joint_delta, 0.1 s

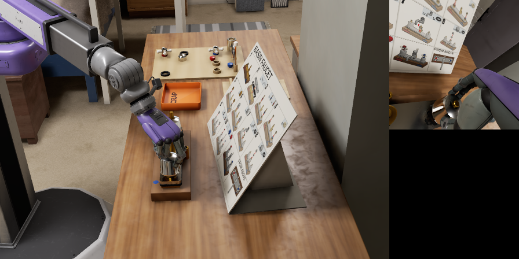R joints 41 84 161 6 -48 -10, 631 -468 102, -1 -1 -100, 84 -55 0, 39, tips 15 18 122, 24 72 123, 6 73 123, -8 28 64, -17 31 56. Torso joints 708. Camera 832 -1480 824, -11 84 -53, 99 11 -4

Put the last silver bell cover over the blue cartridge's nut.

R500489501501511499485t502519495i499491499m500492498r500500499l500500501
